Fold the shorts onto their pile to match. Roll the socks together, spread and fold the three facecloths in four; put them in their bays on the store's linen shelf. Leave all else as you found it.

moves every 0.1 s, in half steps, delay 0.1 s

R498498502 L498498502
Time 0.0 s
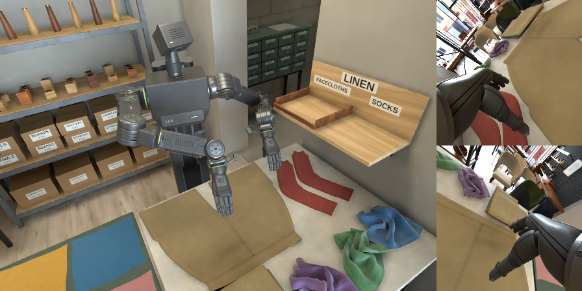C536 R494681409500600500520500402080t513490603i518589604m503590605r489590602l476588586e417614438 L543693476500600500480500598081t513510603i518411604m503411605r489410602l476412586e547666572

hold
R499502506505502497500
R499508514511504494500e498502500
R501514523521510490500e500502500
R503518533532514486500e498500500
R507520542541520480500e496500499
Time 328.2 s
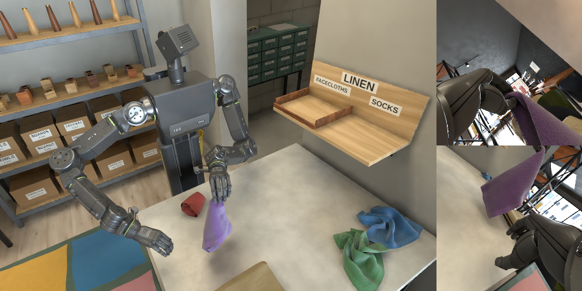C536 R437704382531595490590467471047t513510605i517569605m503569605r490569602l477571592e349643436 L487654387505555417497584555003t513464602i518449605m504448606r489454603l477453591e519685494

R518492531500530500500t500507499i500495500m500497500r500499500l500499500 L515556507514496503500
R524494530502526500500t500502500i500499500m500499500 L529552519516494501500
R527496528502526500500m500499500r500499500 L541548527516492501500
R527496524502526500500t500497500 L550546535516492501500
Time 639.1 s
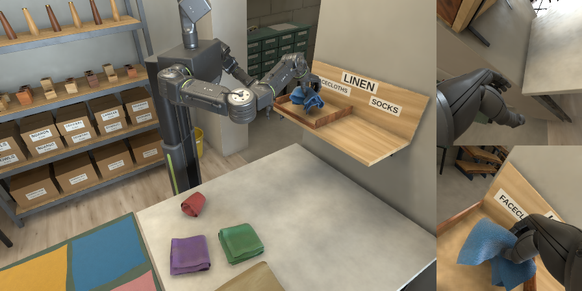C536 R590627508512599507587487547015t511527604i517556605m503556605r489553603l476552592e512603441 L567688563512599494411514543060t513497604i518424605m503425605r489424602l477423591e508634643

R514538509500502502500
R520534513497502503500
R523532515496500507500
R526532514494500509500
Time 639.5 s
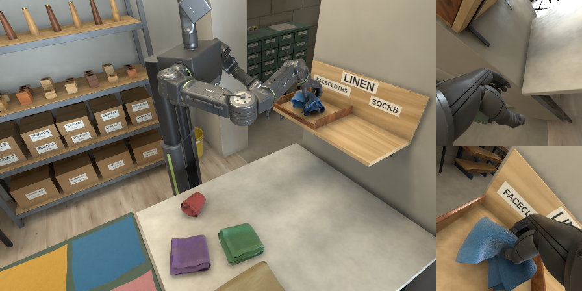C536 R592633509511599506588488547015t511527604i517556605m503556605r489553603l476552592e513605444 L567688563512599494411514543060t513497604i518424605m503425605r489424602l477423591e508634643

R522532513494500511500
R516528510494500511500
R509524506494500511500
R503516503
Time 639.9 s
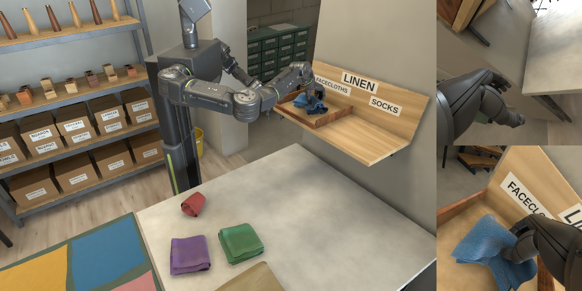C536 R596639511504600503588495547015t511527604i517555605m503555605r489553603l476552592e517605451 L567688563512599494411514543060t513497604i518424605m503425605r489424602l477423591e508634643

hold
hold
hold
hold
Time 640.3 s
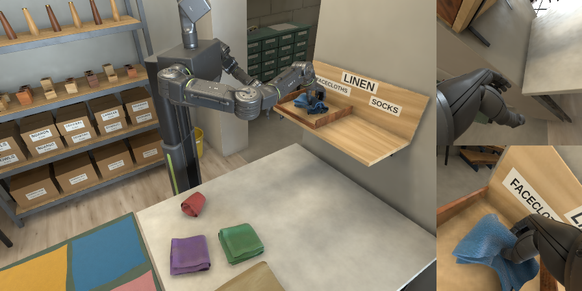C536 R597640512502600501588498547015t511527604i517555605m503555605r489552603l476552592e518605453 L567688563512599494411514543060t513497604i518424605m503425605r489424602l477423591e508634643

R498506500t503511496i500494498m500497499r501500500l500502500
Rt502502499i501499500m501500500r500503500l500505500
R500506500t501493500i501504500m500504500r500507500l500508500
R500506500t501494501i501502501m500503501r500505500
R500504500t501491501i500506501m500507501r500509499l500508500
R500504500i500504501m500505501r500506499l500504500
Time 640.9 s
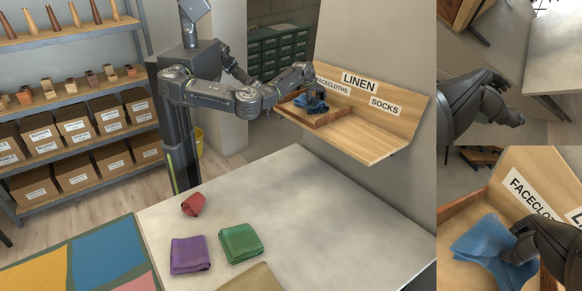C536 R597640512502600501588498547024t512521604i518558605m504558605r489558602l476559592e518605453 L567688563512599494411514543060t513497604i518424605m503425605r489424602l477423591e508634643

R500504500t501490500i500508500m499508500r500509499l500506500
R500504500t501494500i500504500m499504500r500502500l500501500
R500504500t500490499i500508499m499508499r500504501l501505500
R500502500t500493500m500505500r500500501l501503500
